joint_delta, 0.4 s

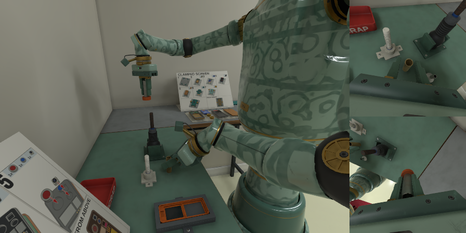R joints 78 37 -75 90 117 -117 -142, 506 -204 231, -1 0 -100, 78 -62 0, 22. L joints 34 34 -83 107 3 -60 -94, 413 54 40, 68 -35 -64, -46 -89 0, 36. Torso joints 408. Base. Camera 400 539 374, -2 -94 -33, -100 3 -2

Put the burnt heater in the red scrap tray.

R500500500499500500499494 L528494525597606379482500 B500500500
